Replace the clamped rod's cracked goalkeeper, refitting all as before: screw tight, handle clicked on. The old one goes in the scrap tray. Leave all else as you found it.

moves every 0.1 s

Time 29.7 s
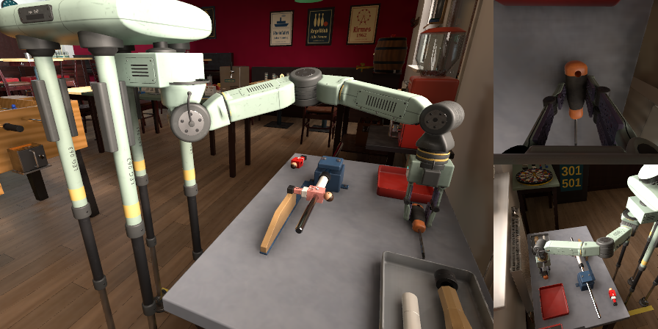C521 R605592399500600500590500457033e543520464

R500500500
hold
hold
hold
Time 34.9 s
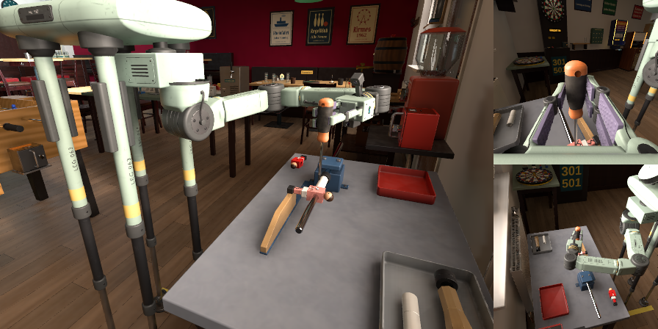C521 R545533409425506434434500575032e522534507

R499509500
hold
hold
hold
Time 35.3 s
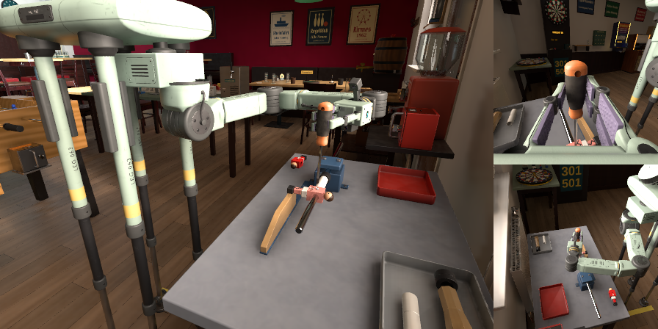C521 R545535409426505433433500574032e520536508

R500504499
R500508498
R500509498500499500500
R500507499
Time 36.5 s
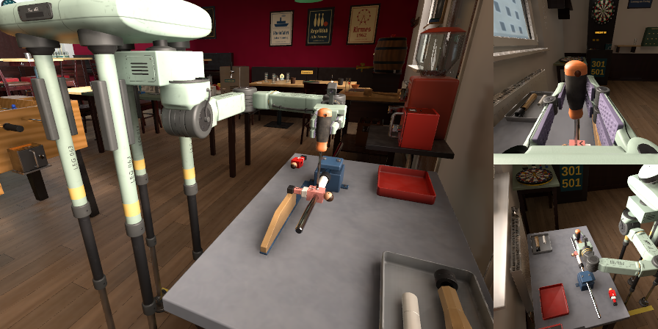C521 R544538409466505406406501534032e497538525

R499502501501480500500
R499502500501479501500
R499502500501480501500
R498502501501479501500
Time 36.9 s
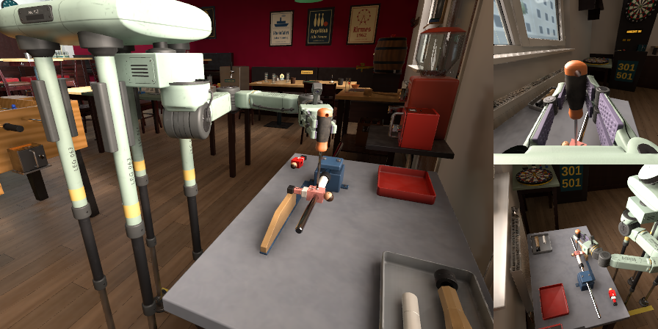C521 R543538409496504400400500504032e481538531

R498502501501479501500e460490508
R498502500502480501500
R499502500502483501500
R499502500501486501500
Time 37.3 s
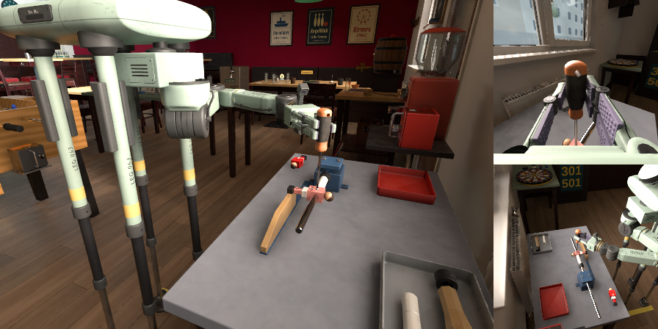C521 R543538409523504403403501477032e466536534

R499502501501492502500
hold
hold
hold
R499495500502500501500
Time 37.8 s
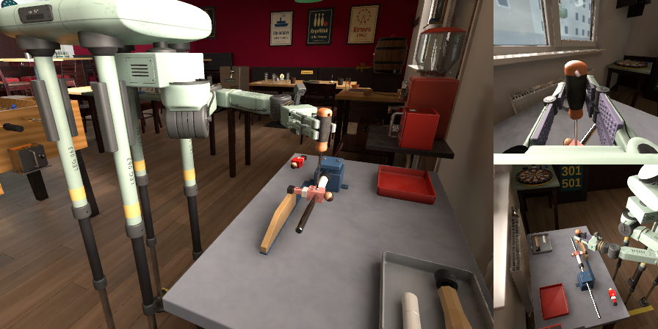C521 R542538410528503404404500472032e463536534

R500487500
R501483500503504502500
R503485499504509501500
R505490498508516501500
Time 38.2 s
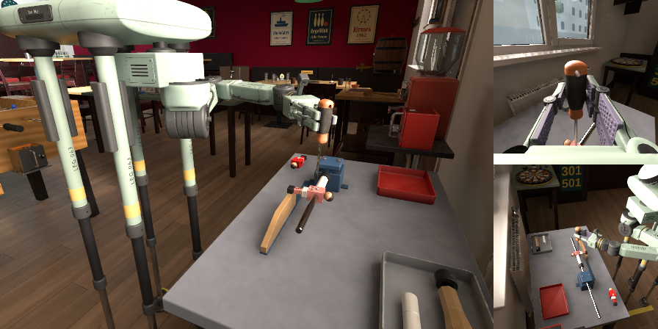C521 R543533410522509403403500478032e465528533

R507495498512522501500
R509499498514525500500e549466482
R510502497515526499500e554468476
R510504497516526498500e554472472
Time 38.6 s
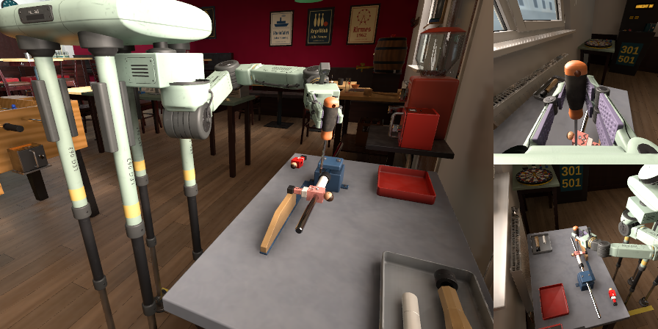C521 R546532409488528405401500513032e485514526

R510505498516525496500e554484471
R511507498517524494500e551492470
R512510498517522493500e547497469
R514512498517518491500e541500470
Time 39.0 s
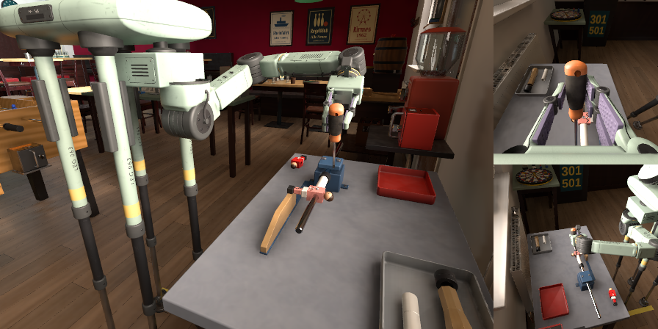C521 R551534408460551424411500546032e506509513

R515515498518514489500e534501473
R516517497518508488500e523496478
R517519497518502488500e515495483
R517521498518497487500e511498487
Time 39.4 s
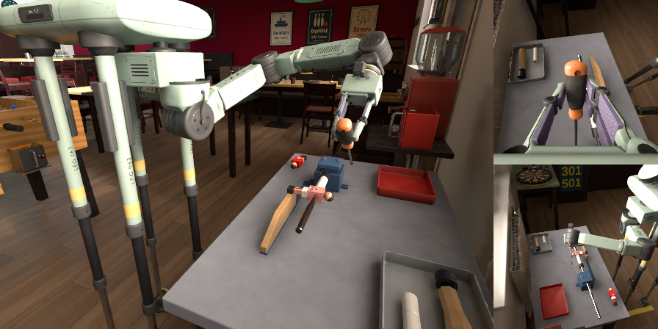C521 R558541407461575446418499558032e518508503

R517522498518494487500e509500490
R517522497518490489500e509501491
R517523498517486490500e509502491
R515523498517482491500e509503491
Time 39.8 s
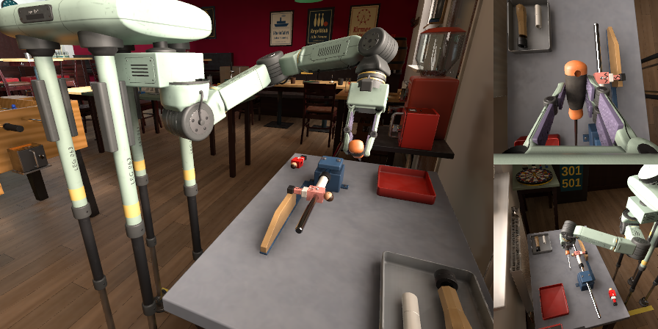C521 R565551406481591464411499546032e522509499

R514522498517478492500e510501488
R513520498516475494500e510498486
R513519498515472496500e513501483
R513517499514469499500e513499481
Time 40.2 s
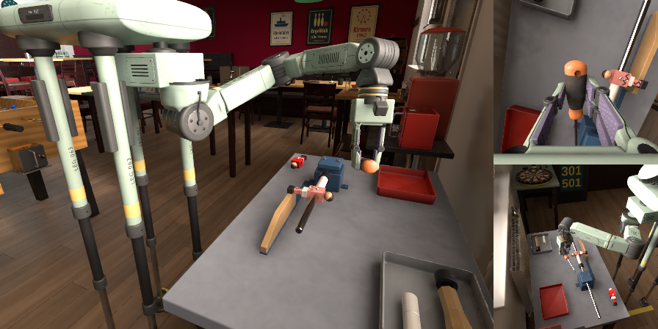C521 R571560405498599484401500512032e527509493

R514516499512467500500e515503479
R515511498509465501500e512500480
R515508497506463501500
R516504497504461501500
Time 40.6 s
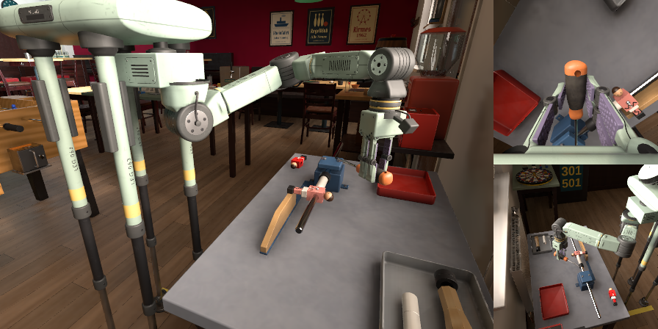C521 R577565405501600498407500462032e532509484

R516502497502460501500e508503487
R515501497500461501500e509509490
R516501497500460500500e506503490
R516500496500460500500
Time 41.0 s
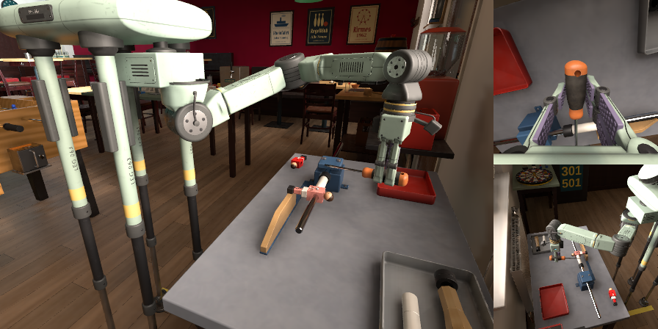C521 R584566403500600500443500418032e535510479

R516499496500460499500
R516500497500461499500
R516500497500461500500
R516499497500461500500e507507489
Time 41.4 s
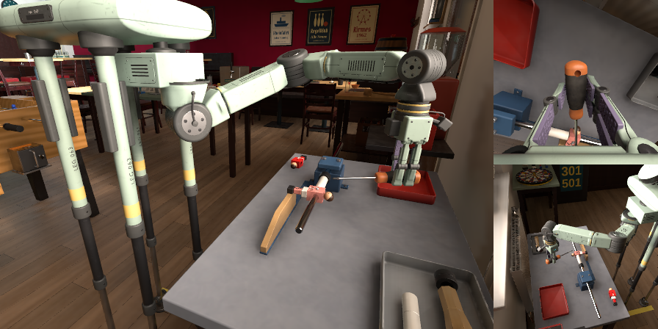C521 R591566402500600500498500400032e536507474

R516500497500461500500e508511490
R516503497500461500500
R516506497500461500500
R516511496500461499500
